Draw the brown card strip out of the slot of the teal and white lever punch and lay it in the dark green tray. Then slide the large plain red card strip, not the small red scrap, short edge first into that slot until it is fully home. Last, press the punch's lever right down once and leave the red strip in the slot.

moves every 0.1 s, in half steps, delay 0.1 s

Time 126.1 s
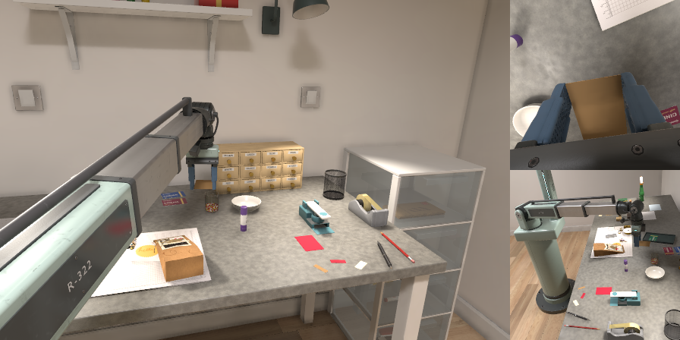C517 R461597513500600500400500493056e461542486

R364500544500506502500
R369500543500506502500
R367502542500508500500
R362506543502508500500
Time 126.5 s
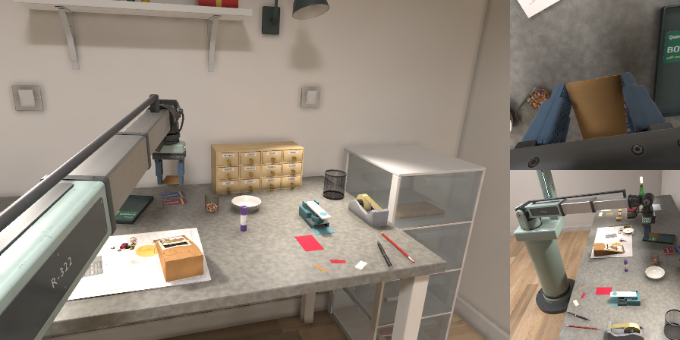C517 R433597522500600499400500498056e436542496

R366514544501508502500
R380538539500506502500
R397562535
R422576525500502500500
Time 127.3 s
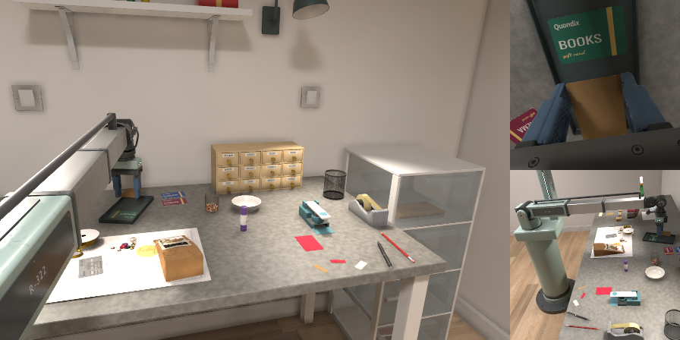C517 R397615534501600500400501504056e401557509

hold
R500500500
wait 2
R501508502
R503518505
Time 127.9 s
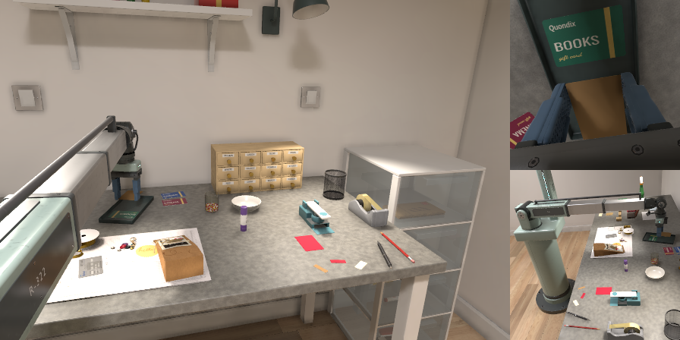C517 R396617534500600500400500504056e400559509

R503532507
R503540507
R501536504
R501524502500500500507
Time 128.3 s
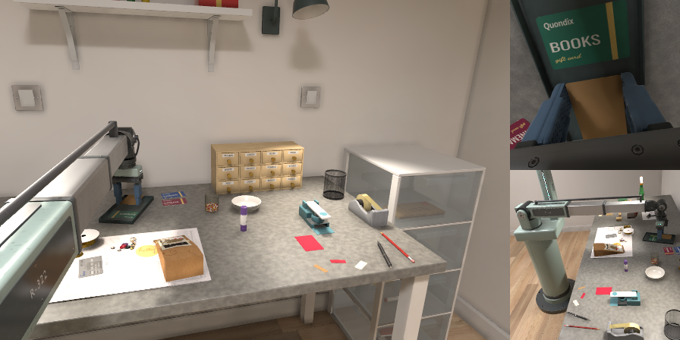C517 R397622535500600500400500504056e401565510

R500510500
R500504500
hold
hold
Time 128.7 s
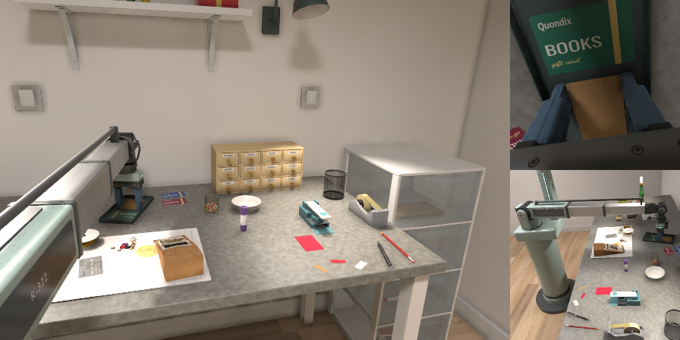C517 R397626536500600500400500504056e401567511

hold
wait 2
R500488500
R500476500
R502452499
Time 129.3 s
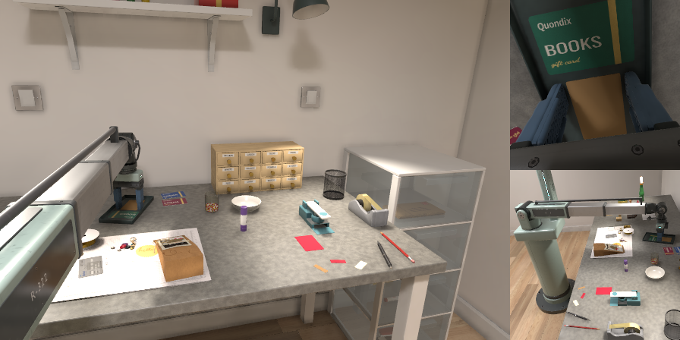C517 R397625536500600500400500504063e401567511

R507432497
R523410491
R543400485
R574410474500498500500
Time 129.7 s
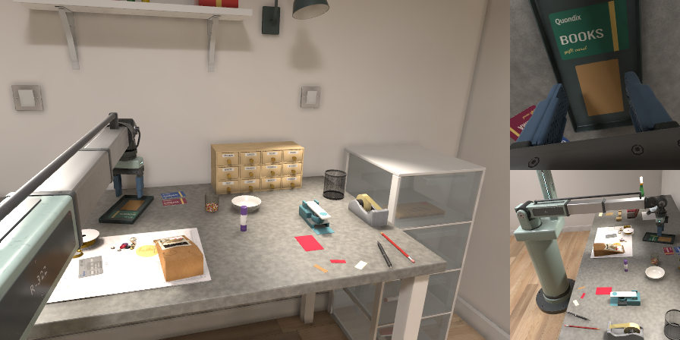C517 R399611535500600500400500504063e403555510

R597432465500494500460
R616464460500492500460
R624488455500492500460
R626500456500492500460
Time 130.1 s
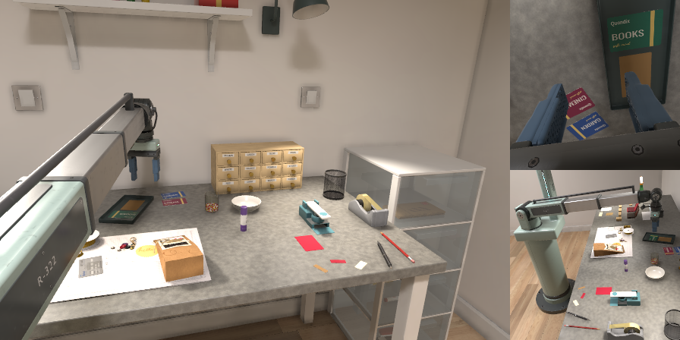C517 R417597528500600500400500501059e419542503

R628500456500492500460
R632500455500490498460
R628500454500490498500
R626500454498492500500
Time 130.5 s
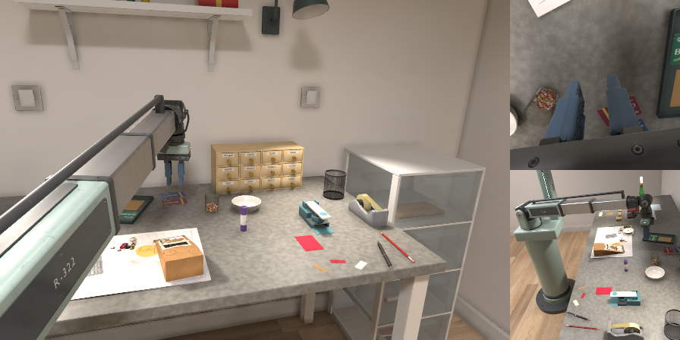C517 R444597519500600500400500494023e443542493

R628500456498492500500
R625500458500492498500
R630500455500492498500
R630500455500492500500
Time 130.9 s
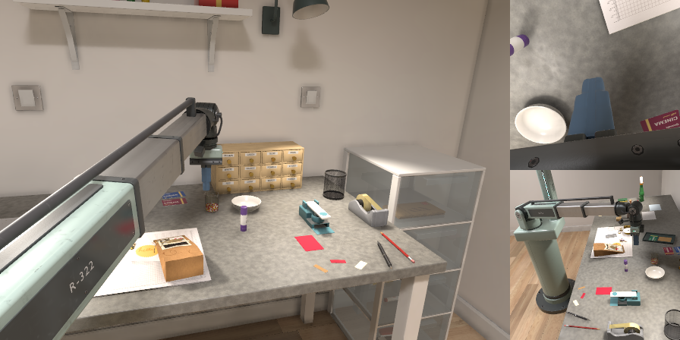C517 R473597508500600500401500488000e472542482

R630500455500490500500
R624498455500490498500
R626500456499492498500
R626500456498492500500
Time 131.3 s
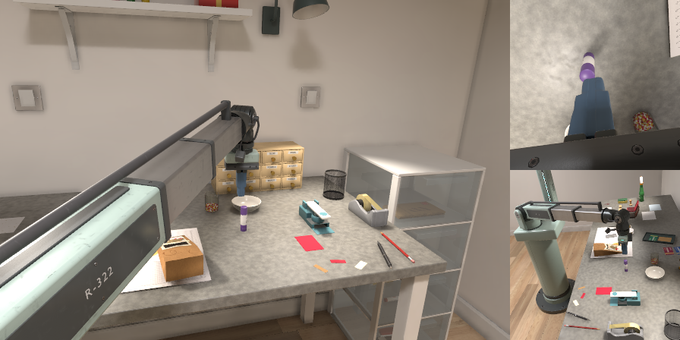C517 R496597499500600500402500482000e490542475

R630502455500492500500
R626510456500492498500
R621526459500492498500
R603554465
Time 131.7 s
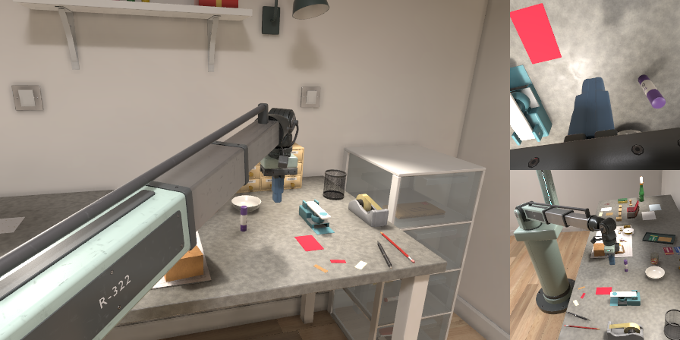C517 R523597490500600500403500476000e513543466

R583578470500496500500
R558584479
R541574485
R522552493
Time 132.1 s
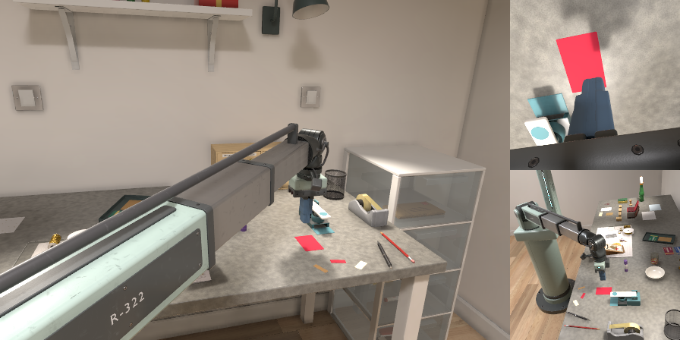C517 R540611483499600500404499473000e529555461

R514532495
R507514497
hold
hold
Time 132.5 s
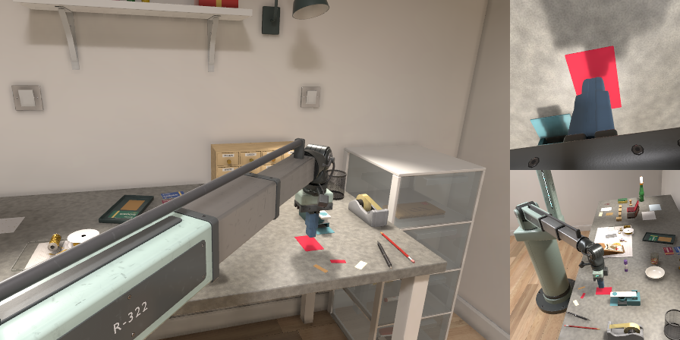C517 R544619482500600500404500473000e532562460

R498500501
hold
hold
R498500501
hold
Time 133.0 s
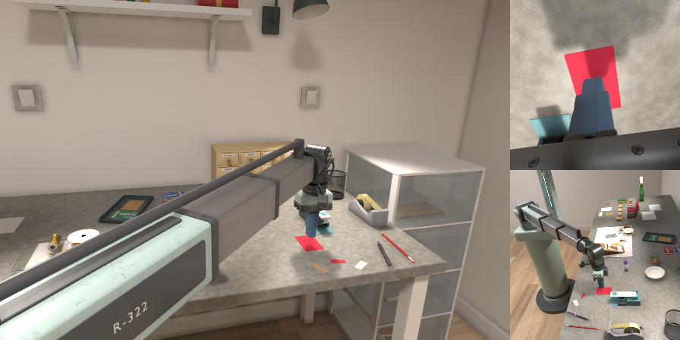C517 R544619482500600500404500473000e532562460

hold
hold
R498506508
R496512516
R494522527
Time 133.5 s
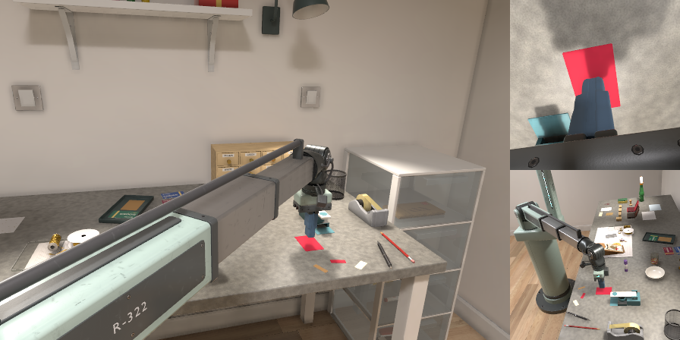C517 R543620483500600500404500473000e531562460

R491530529
R493530521
R498522508
R500512500
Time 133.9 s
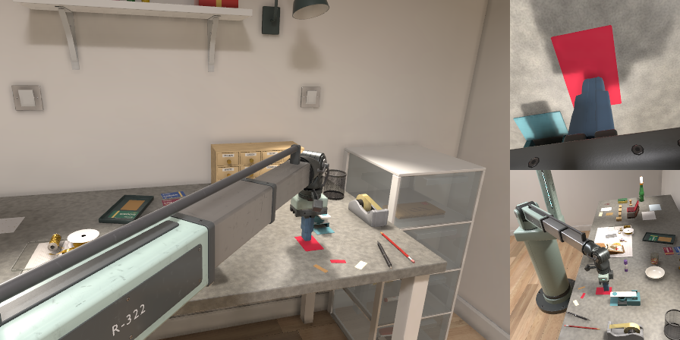C517 R542625488500600500404500473000e530567465

R500508500
R499508498
R497508495
R492508490
R487508485
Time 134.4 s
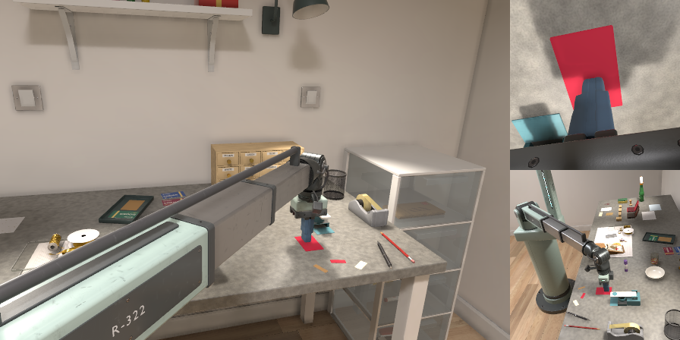C517 R542626488500600500404500473000e530568465

R482508479
R479508475
R476508470
R471508464
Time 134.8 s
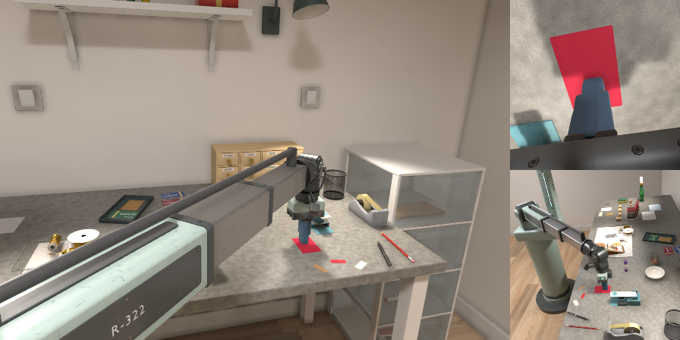C517 R539626484500600500404500473000e527568462

R467508459
R466508455
R464508452
R464508452
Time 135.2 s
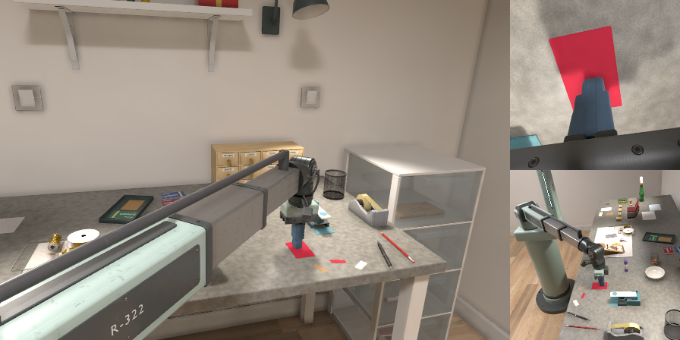C517 R533626477500600500404500473000e522568454

R467508449
R476508447
R485508443
R497508442
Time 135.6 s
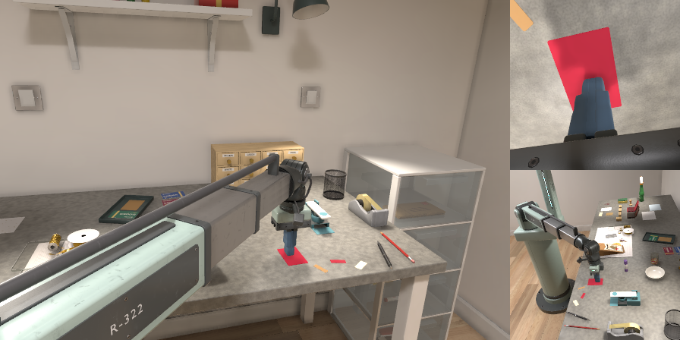C517 R527626467500600500404500473000e516568445

R506508440
R512508441
R516508442
R517508444
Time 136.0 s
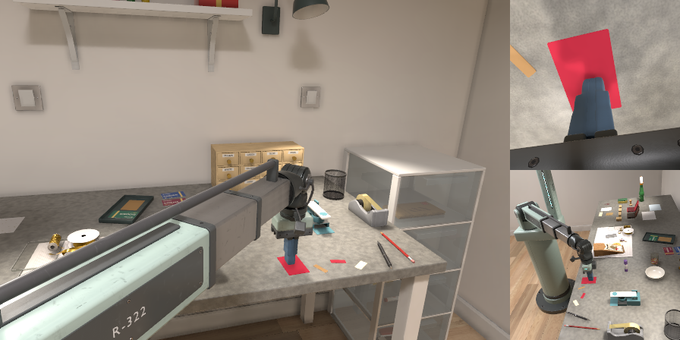C517 R528626456500600500404500473000e515568434

R514508448
R513508454
R512508458
R510508465
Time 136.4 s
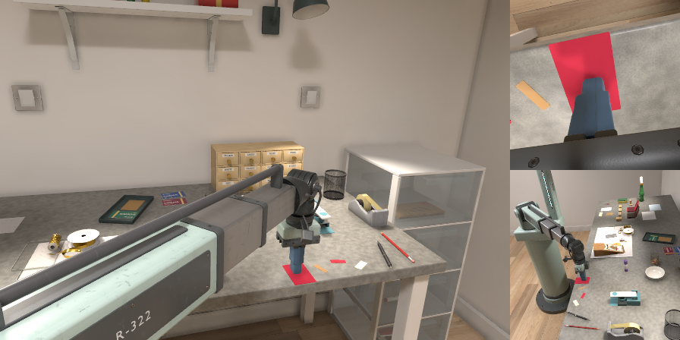C517 R530626446500600500404500473000e517568424

R509508471
R507508477
R506508483
R503506488
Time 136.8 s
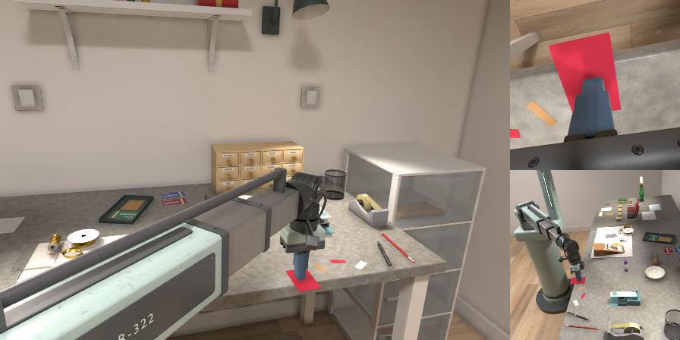C517 R532626441500600500404500473000e519568419

R502500492
R501494494498500500540
R505488489500500500540
R509486480500500500540
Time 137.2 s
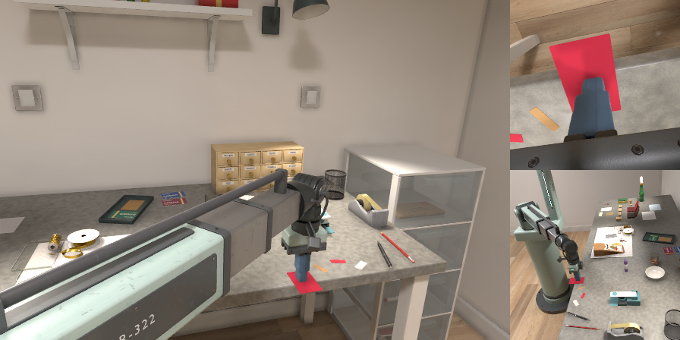C517 R532626439500600500404500473000e519567417

R514492468500500500540
R515498464500500500540
R513500470500500500540
R509500480500500500540
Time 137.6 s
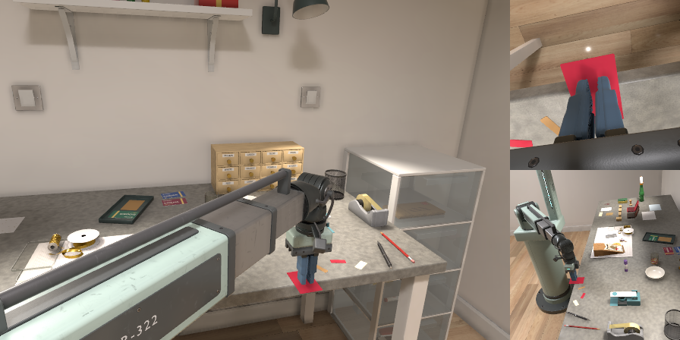C517 R535624433500600500404500473014e521566412

R504500491500500500540
R501500496500500500536
hold
hold
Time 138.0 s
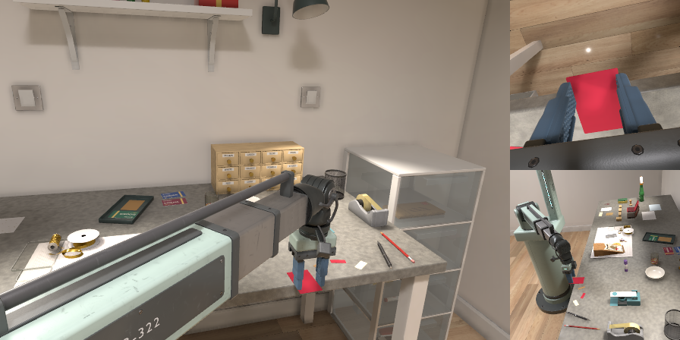C517 R536624430500600500404500473050e521566410

hold
hold
R502500499
hold
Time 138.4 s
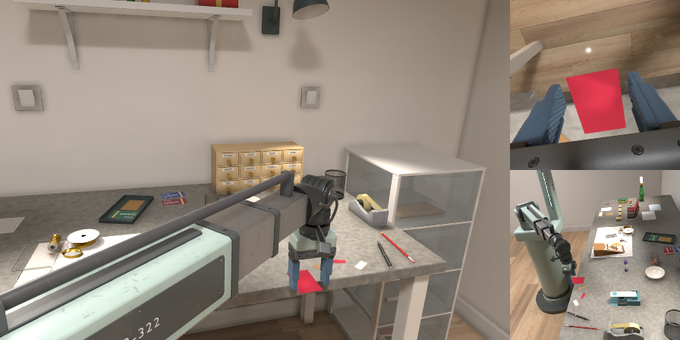C517 R536624430500600500404500473068e521566410

hold
hold
R500506498500498500500
R502512499500496500500
R502514499
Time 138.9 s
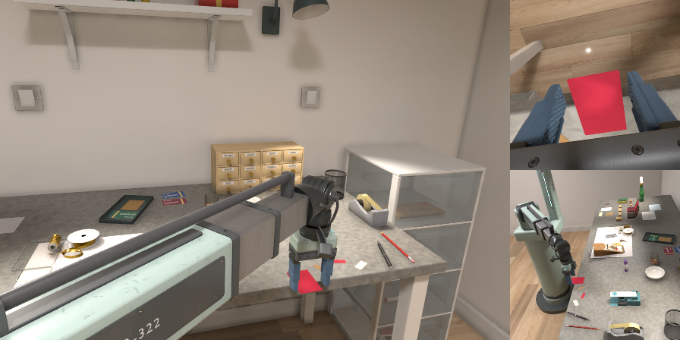C517 R536625430500600500404500472068e522566409

R500514500
hold
hold
hold
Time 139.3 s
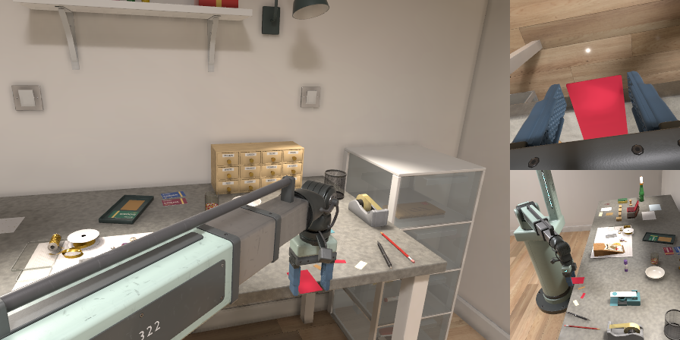C517 R536627430500600500404500471068e522569409

R500500500500500500486
hold
hold
hold
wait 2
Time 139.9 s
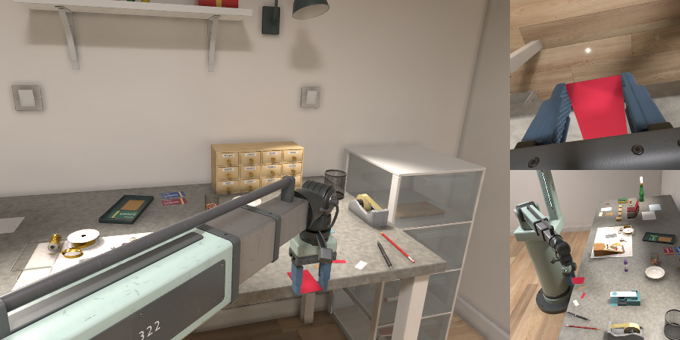C517 R536627430500600500404500471056e522569409

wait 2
R500490498
R501478502
R509464514
R520458536
R540472565
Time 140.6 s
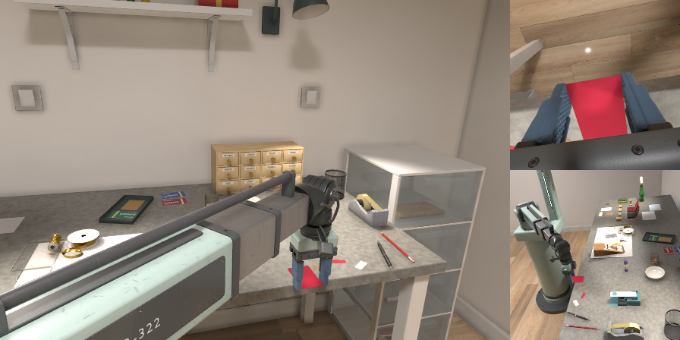C517 R537623431500600500404500471056e522565410

R556490592
R566500610500502500500
R566502612
R569504617
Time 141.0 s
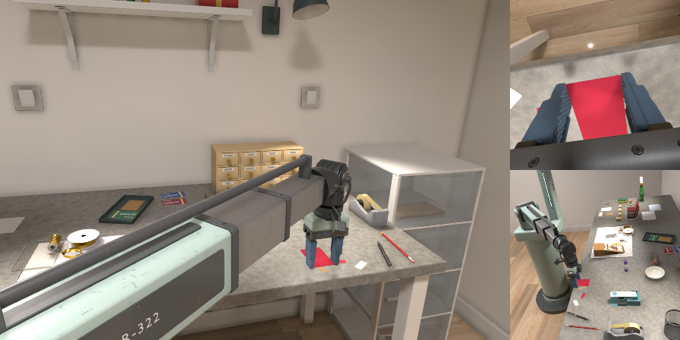C517 R547619448500600500404500472056e533562427

R567504617
R553504613
R536506607
R513508593
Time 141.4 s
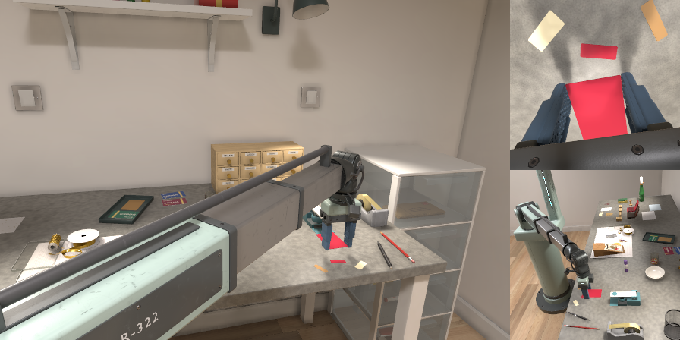C517 R562620474499600500404499472056e548563456

R498508578
R491506553
R492504533500502500500
R495502513
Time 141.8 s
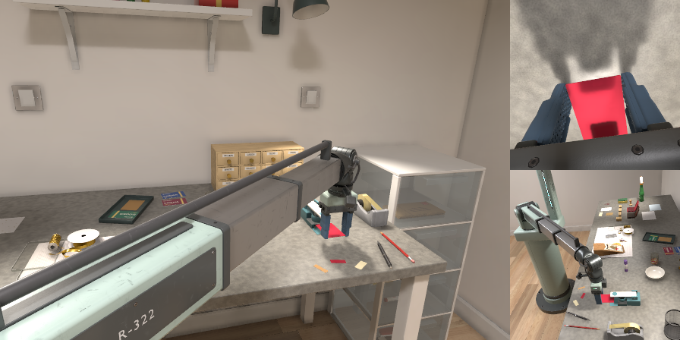C517 R562622488500600500404500472056e549564466

hold
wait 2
R500500500
hold
R499502504
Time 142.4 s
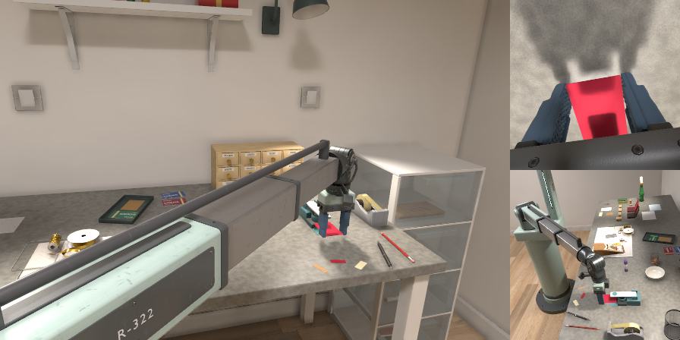C517 R561622489500600500404500473056e548564468

R499504506
R498506510
R498506510
R497504512
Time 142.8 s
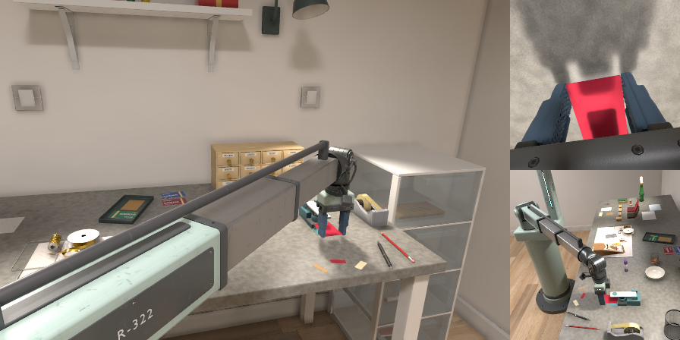C517 R561623491500600500404500473056e548565469

R495502513
R494500515
R495500513
R498500508
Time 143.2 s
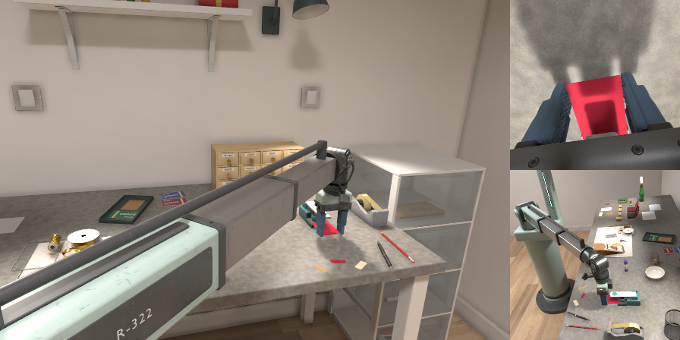C517 R560623494500600500404500473056e547565472

hold
hold
R498500508
R494500515
R493500523
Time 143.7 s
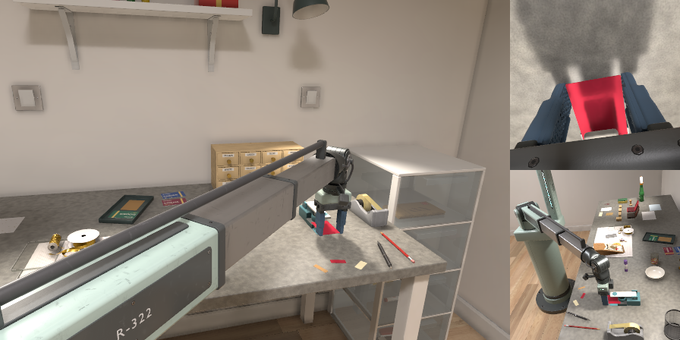C517 R560623495500600500404500473056e547565473

R492500525
R494500525
R495500521
R496500518
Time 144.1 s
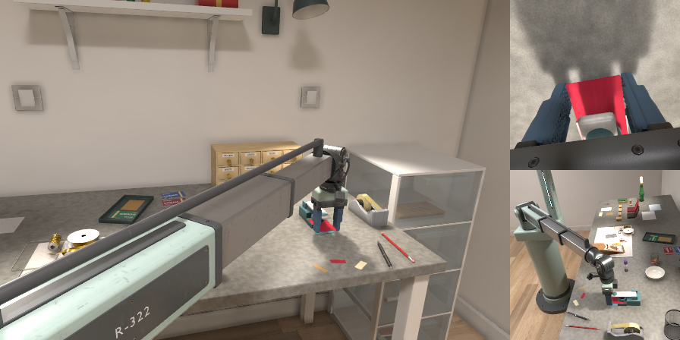C517 R558623500500600500404500473056e546565478

R495500511
hold
hold
R500500502
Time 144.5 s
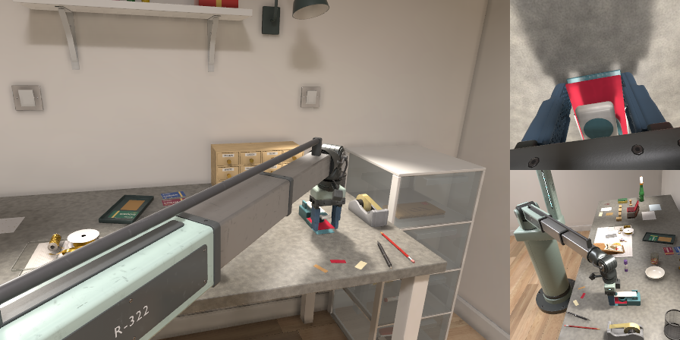C517 R558623502500600500404500473056e545565480

hold
R500500502500500500508
hold
R500500500
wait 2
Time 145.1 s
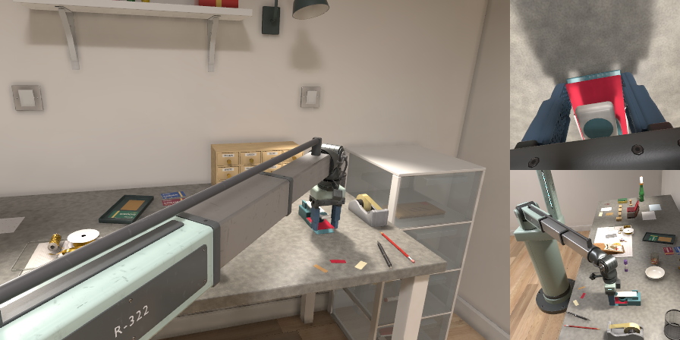C517 R558623502500600500404500473059e545565480

hold
R500498500
R500490500
R500476500
R500458498
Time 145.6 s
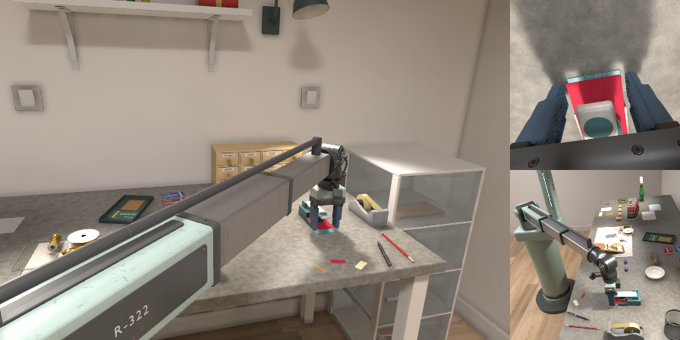C517 R558622502500600500404500473064e545564480

R500444498500500500460
R500450498500500500460
R500464500500500500460
R500486500500500500460
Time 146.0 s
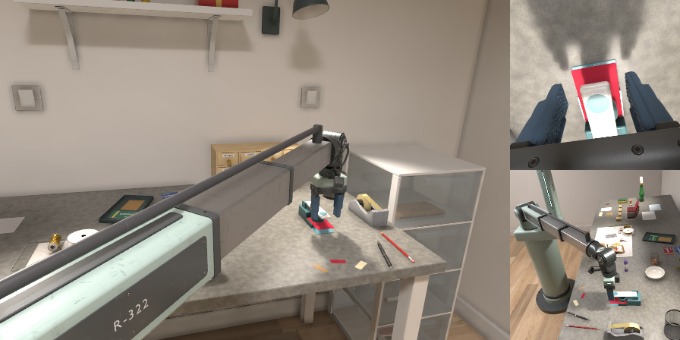C517 R558612502500600500404500473058e545555480

R500494500500500500460
hold
hold
hold
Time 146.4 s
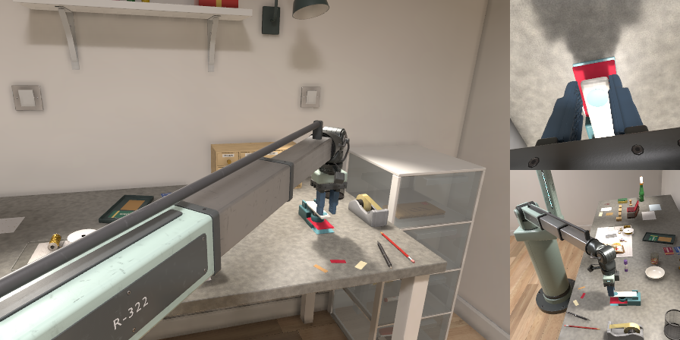C517 R558610502500600500404500473026e545554480

hold
hold
R500506500
R500510500
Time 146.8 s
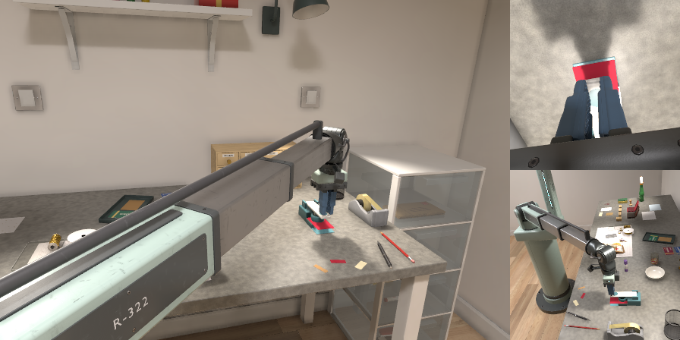C517 R558611502500600500404500473013e545554480

R500518502
R500522502
R500524500
R500528500
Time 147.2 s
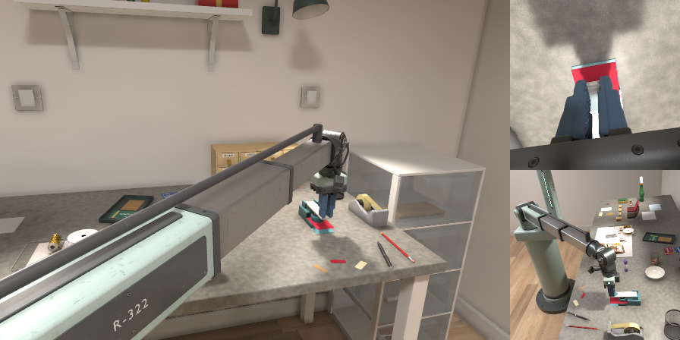C517 R558613502500600500404500473013e545556480

R500534500
R500538502
R500536502
R500536500
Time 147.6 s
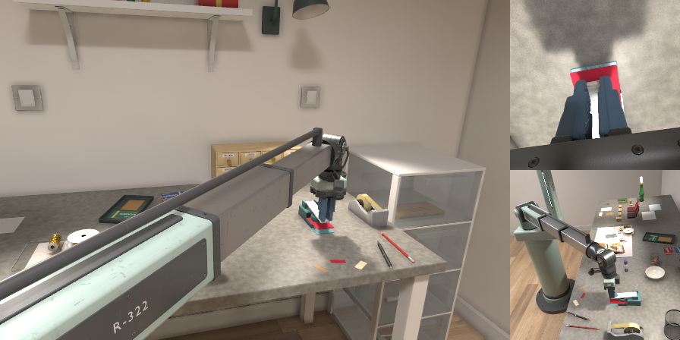C517 R558616502500600501404500473013e545559480

hold
hold
R500528500
R500518500
R500504500
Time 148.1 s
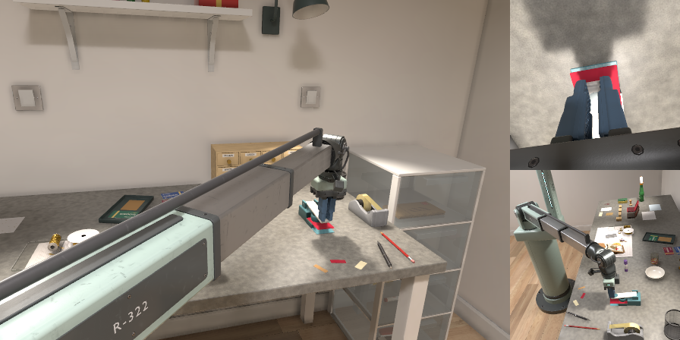C517 R558616502499600501404500473013e546559479

R500490500
R500480502
R500472500498500500540
R501452494500500498540
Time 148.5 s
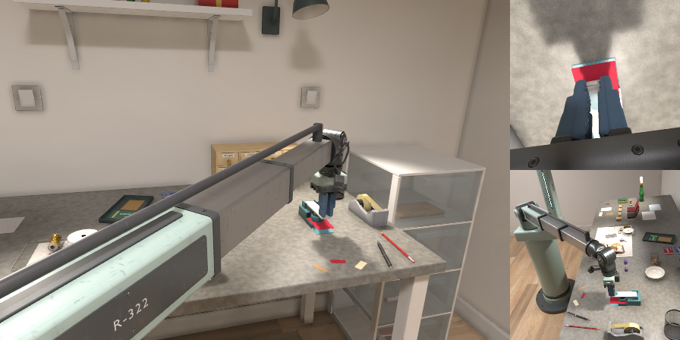C517 R558612502500600500404500473013e545556480

R503434486500500498540
R506422475500500500540
R511424463498500501540
R511428462500500500540
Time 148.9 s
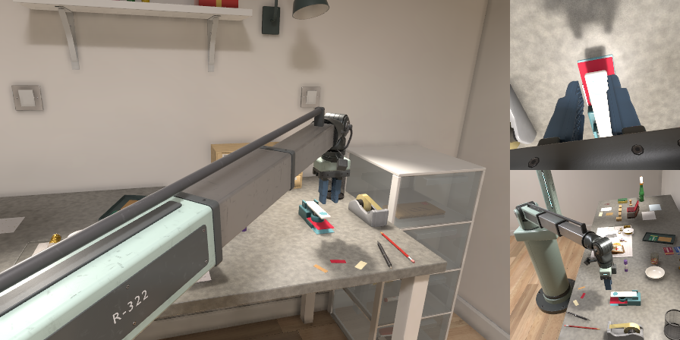C517 R559598499500600500404500473033e545545477

R510440465500500500540
R506458477500500500534
R505474487
R503486495
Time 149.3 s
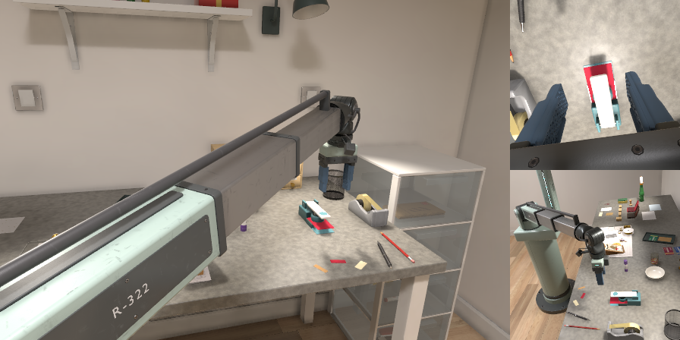C517 R560587492500600500404500473069e547534471

hold
hold
hold
hold
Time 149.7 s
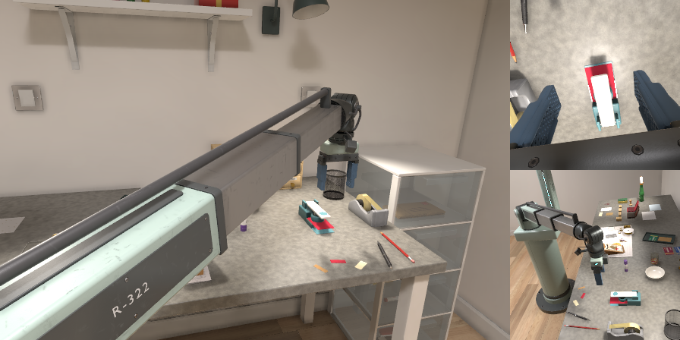C517 R561586492500600500404500473080e547532470

hold
hold
hold
hold
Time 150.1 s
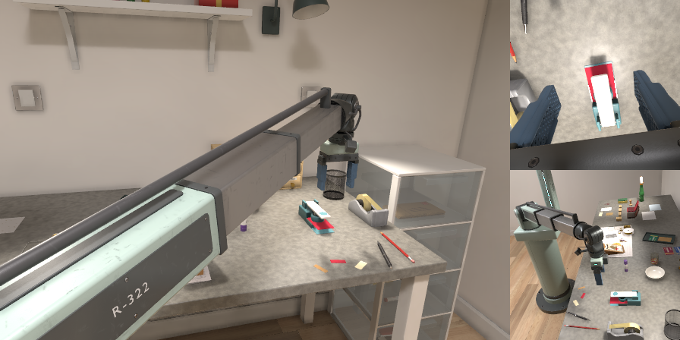C517 R561586492500600500404500473080e547532470

hold
hold
hold
hold
